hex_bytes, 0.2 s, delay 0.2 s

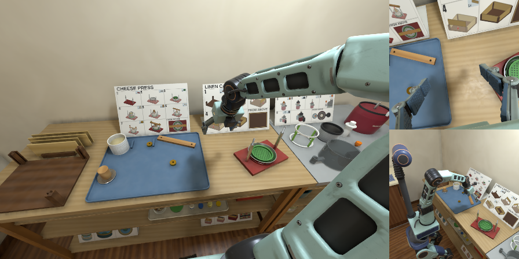R 105 434 526, -7 90 44, 98 -1 19, 113. Base. Head -7 40. Camera 631, 0 64 77, 100 0 0

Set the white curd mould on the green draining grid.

87959B87981A8487BF2F4800800800800800
